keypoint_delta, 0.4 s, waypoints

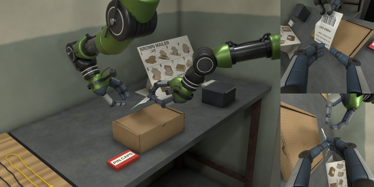R 25 410 972, -80 38 47, -23 -91 34, 0, tips 0 -5 145, 12 6 146, -12 10 145. L -84 425 995, 67 70 25, -17 47 -87, 12, tips 0 15 145, 12 -15 147, -12 -14 146. Base. Camera 575, -2 38 93, 100 5 0

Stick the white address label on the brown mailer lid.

R508535487503502503505495510t500504498i500494497m500495497 L525510509493504503496498509t500501500i500500500m500500500
